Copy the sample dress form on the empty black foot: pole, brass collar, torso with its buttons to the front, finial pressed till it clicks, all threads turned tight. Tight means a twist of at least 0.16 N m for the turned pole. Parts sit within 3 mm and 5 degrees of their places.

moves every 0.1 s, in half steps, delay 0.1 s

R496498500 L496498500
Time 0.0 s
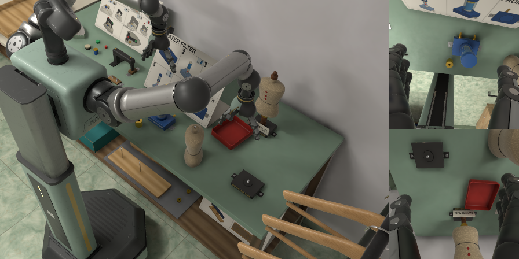C548 R554777504500600500421500561126t500425645i523574647m500574647r477574647e505687450 L474775592499600500579500439126t500576645i523426647m500426647r477426647e401687608

Li500498499r500498499
Li500490495r500490495
Li500486493r500486493
Li500480489r500480489
Li500485491r500485491
Li500487491r500487491
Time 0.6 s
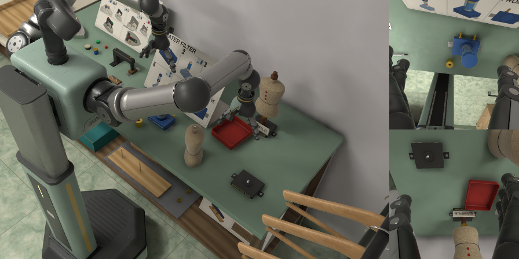C548 R554777504500600500421500561126t500425645i523574647m500574647r477574647e505687450 L474775592499600500579501439126t500576645i523408638m500426647r477408638e401687608

Li500491493r500491493
hold
hold
R487498490e493494496
R471498479e478486483
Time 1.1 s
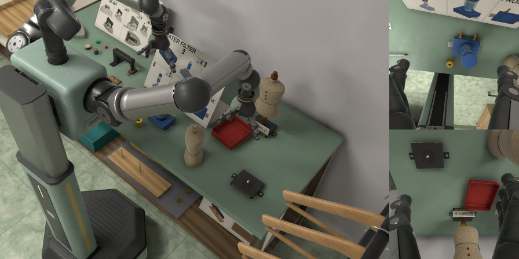C548 R554777504500600500421500561126t500425645i523574647m500574647r477574647e505687450 L474775592499600500579501439126t500576645i523398630m500426647r477398630e401687608

R452496464e465488464 L497498498
R433494448e455496445
R425496442e447502436
R423498441e442502440
R425498442
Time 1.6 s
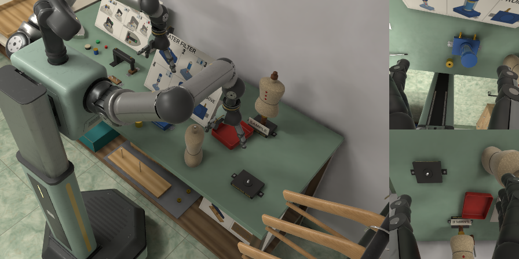C548 R541777494501600500421500561126t500425645i523574647m500574647r477574647e494685437 L474775592499600500579500439126t500576645i523398630m500426647r477398630e401687607

R426498444
R433498451e441508453
R445498460e454512463
R466498474
R485498489
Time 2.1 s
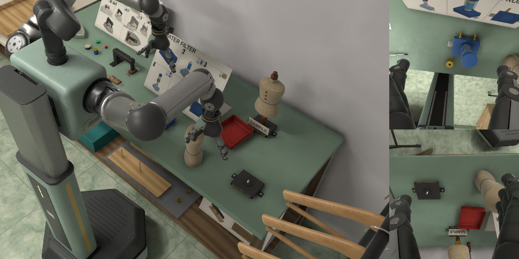C548 R523777480501600500421500561126t500425645i523574647m500574647r477574647e477687423 L474775592499600500579500439126t500576645i523398630m500426647r477398630e402687607

hold
hold
hold
hold
hold
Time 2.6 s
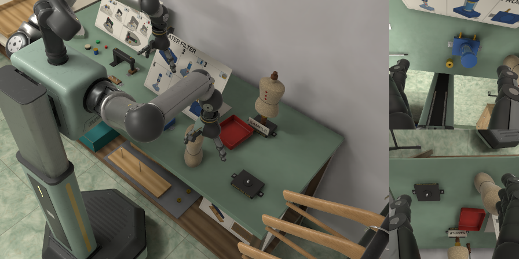C548 R522777479500600500421500561126t500425645i523574647m500574647r477574647e475687422 L474775592499600500579501439126t500576645i523398630m500426647r477398630e402687607

R494496499
R494496499
hold
hold
B500499498
B502496492
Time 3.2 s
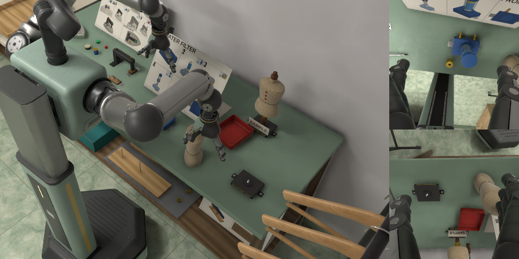C548 R521777478500600500421500561126t500425645i523574647m500574647r477574647e475687422 L474775592499600500579501439126t500576645i523398630m500426647r477398630e402687607

B504491482
B506486471
R502500497 B508480460
B509475450
B511471442
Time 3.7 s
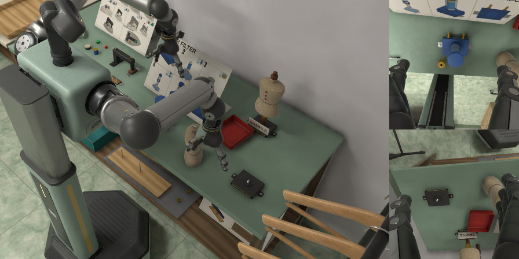C548 R524777466500600500426500567126t500425645i523574647m500574647r477574647e474687413 L487775583499600500574500433126t500576645i523398630m500426647r477398630e416687604

B512468436
B513465429
B513462424
B513461421
B514460421
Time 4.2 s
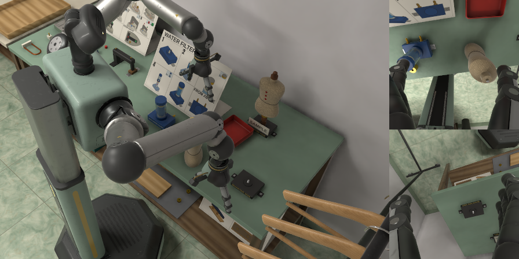C548 R527777431500600500443500582126t500425645i523574647m500574647r477574647e465687388 L516775553499600500557500418126t500576645i523398630m500426647r477398630e457687587

B514461421
B513462423
B512464427
B512466432
B511470440
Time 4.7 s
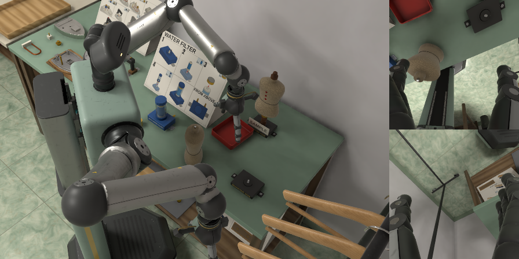C548 R518777380500600500471500596126t500425645i523574647m500574647r477574647e447687362 L546775500499600500529501404126t500576645i523398630m500426647r477398630e496687555

B510474447
B509478455
B507483466
B505488476
B502494487
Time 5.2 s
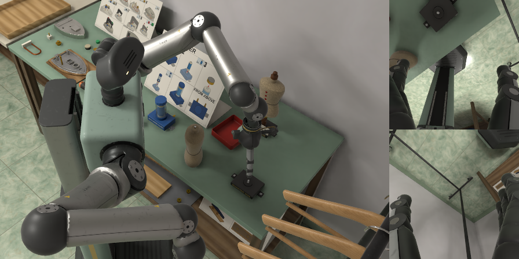C548 R505777353500600500490500599126t500425645i523574647m500574647r477574647e432687349 L555775465499600501510501401126t500576645i523398630m500426647r477398630e517687529

hold
hold
hold
hold
hold
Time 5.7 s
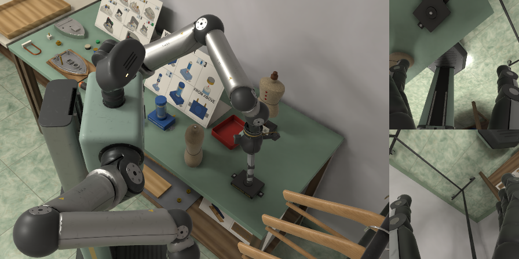C548 R503777351500600500492500600126t500425645i523574647m500574647r477574647e430687347 L556775462499600500508500400126t500576645i523398630m500426647r477398630e519687526

hold
hold
hold
R509494521 L500496525499484502500t500498500m500502500e494490510
R520490541 L503492548498466503500t500495500m500505500e493488533
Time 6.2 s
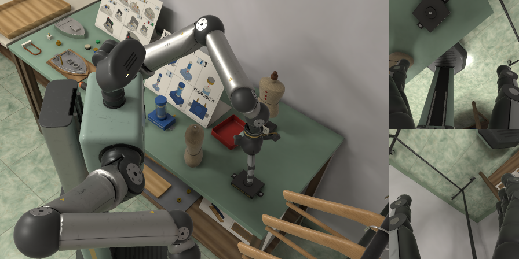C548 R503777350500600500492500600126t500425645i523574647m500574647r477574647e430687347 L556775461499600500508501400126t500576645i523398630m500426647r477398630e519687526

R530488561 L506488575497448505500t500492500m500508500e493490558
R538484574 L508488596498434508500t500490500m500510500e489492576
R543482579 L509484615496426507500t500490500m500510500e486498595
R543484579 L510482625496426507500t500491500m500511500e477496602
R541484578 L509482627494426506500t500493500m500511500e466496600
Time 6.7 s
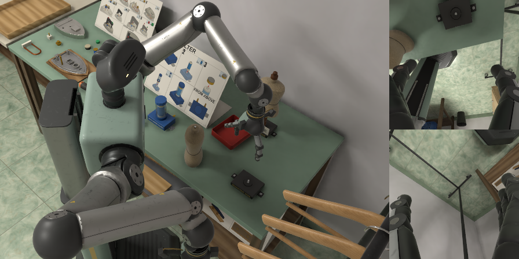C548 R512774366500600499492501600126t500425645i523574647m500574647r477574647e442685344 L558772482495600497556500417109t500564645i523398630m500438647r477398630e516684544

R540484575 L509482627495426504500t500494500m500511500e462504600
R539484577 L508480628495426504500t500494499m500511500e462516600
R540484575 L508482628494428503500t500493499m500511500e456516595
R533486564 L508484628492428502500t500492499m500511500e444506583
R525490549 L508482628492426502500t500492500m500512500e441508577
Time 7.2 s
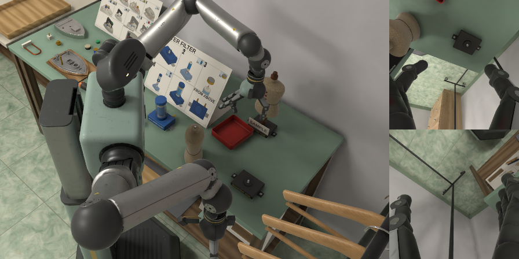C548 R523770384500600499492501600126t500425645i523574647m500574647r477574647e461678349 L561768513495599488594500466085t500556645i523398630m500453647r477398630e505686572

R513492526503500499500e526498508 L506480627493426501500t500491500m500512500e445520573
L507480626494426499500t500491500m500512500e449526566
L508480624494426499500t500491500m500505500e450526557
L509482622495426497500t500491500m500505500e455526548
L515484623496426495500t500490500e461524540
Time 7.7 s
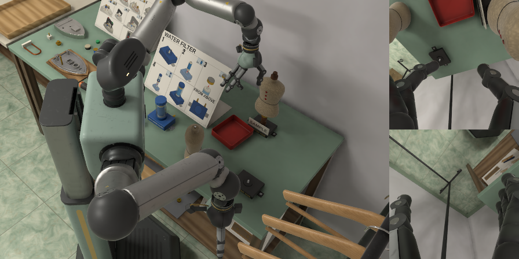C548 R528768393500600500492500600126t500425645i523574647m500574647r477574647e466677351 L564763547506598481594501535057t500545645i523398630m500470647r477398630e488692592

L523482623496426495500t500489500e470520529
L533482617496428495500t500498500m500505499e488512514
L547482612497426494500t500490498i500501501m500517495r500501501
L566482599499426493500t500498500i500499499m500499500r500499499
L581484589499424493500t500498500m500497501
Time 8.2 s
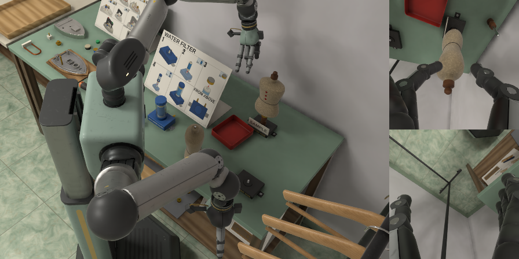C548 R528768393500600500492500600126t500425645i523574647m500574647r477574647e466677351 L573758584524596487544502590037t500533645i523398630m500478646r477398630e482697599

L592492577502426492500t500498500m500491502
L598506571502428492500t500498500
L585542557504442493500
L566578542503458495500i500498498r500498498
L537608523502478497500
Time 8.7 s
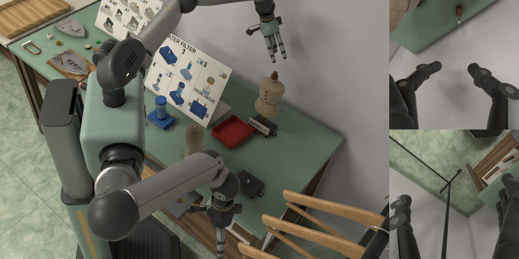C548 R528769393500600500492500600126t500425645i523574647m500574647r477574647e466677351 L594759604532595504484501599038t500530645i523399631m500474646r477399630e500699589

L515620506
L503616499
L499606497
L498588495501500498500
L498572495
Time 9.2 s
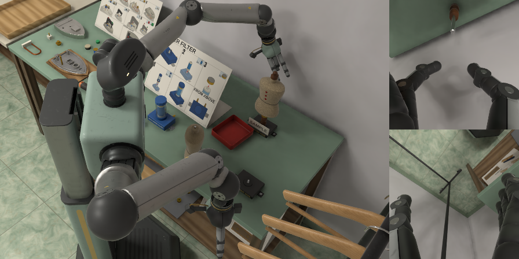C548 R528768393500600500492500600126t500425645i523574647m500574647r477574647e466677351 L601791609532594510470500595038t500529645i523399631m500473647r477399631e504714592

L499552497
L498536499
L497518498
L497504498
hold
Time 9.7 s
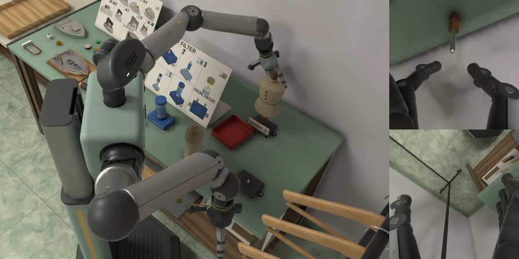C548 R528769393500600500492500600126t500425645i523574647m500574647r477574647e466677351 L601804609532594510470500595038t500529645i523399631m500473647r477399631e505720594

hold
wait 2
R498500499 L497496498
R499500497
R497500496 L497496498
R497500498
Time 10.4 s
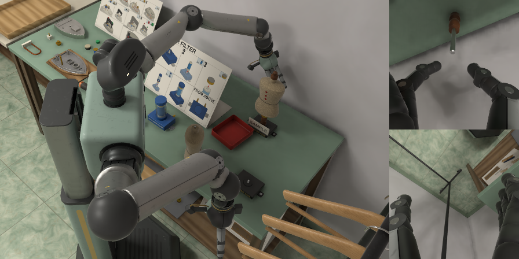C548 R528769393500600500492500600126t500425645i523574647m500574647r477574647e466677351 L601804608532594510470500595038t500529645i523399631m500473647r477399631e504720594

hold
hold
L497518496
L497542494
L498560495
L499564497
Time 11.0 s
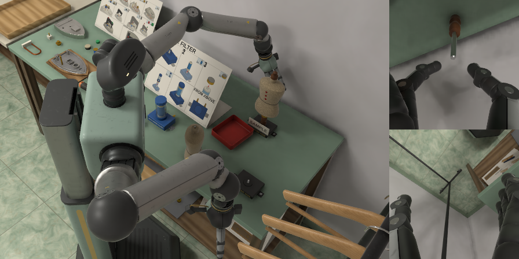C548 R528769392500600500492500600126t500425645i523574647m500574647r477574647e466677351 L601807608532594510470500595038t500529645i523399631m500473647r477399631e505723595

L498566499
L497566498
L497562498
L498554499
L498540499
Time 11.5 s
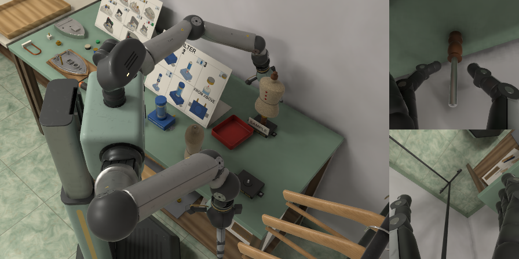C548 R528769393500600500492500600126t500425645i523574647m500574647r477574647e466677351 L601826607532594510470500595038t500529645i523399631m500473647r477399631e507732594

L498530499
L498514499
hold
hold
hold
